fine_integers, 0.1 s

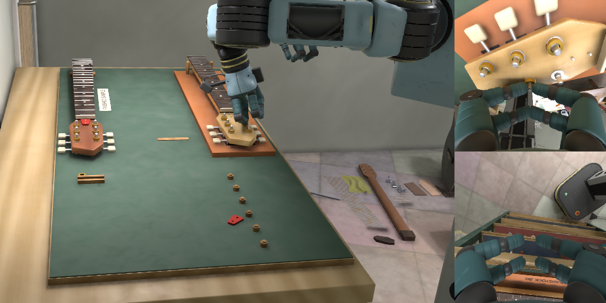R 473 -265 102, 0 0 -100, -78 63 0, 13, tips 19 -15 109, 19 15 109, -19 14 109, -19 -14 109. L 397 114 58, -34 -15 -93, 38 -92 0, 4, tips 19 9 109, 19 -11 109, -19 -4 107, -19 5 106. Base. Camera -195 1331 574, 44 -81 -40, -86 -50 7
47345,-26518,10239,-13594,28305,-47,1323,1863,-1479,10944,1857,1464,10891,-1857,1412,10862,-1857,-1427,10897,39741,11422,5763,29528,5865,-5677,395,1860,943,10910,1857,-1072,10927,-1857,-447,10670,-1857,482,10645,0,0,0

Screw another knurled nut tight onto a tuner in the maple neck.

47374,-26522,10233,-13595,28310,-34,1304,1862,-1513,10952,1857,1446,10885,-1857,1389,10883,-1857,-1412,10892,39709,12746,5718,31127,-3387,-6023,0,1860,-554,9512,1857,1126,8726,-1857,1229,8977,-1857,-1190,8957,20,-7,0
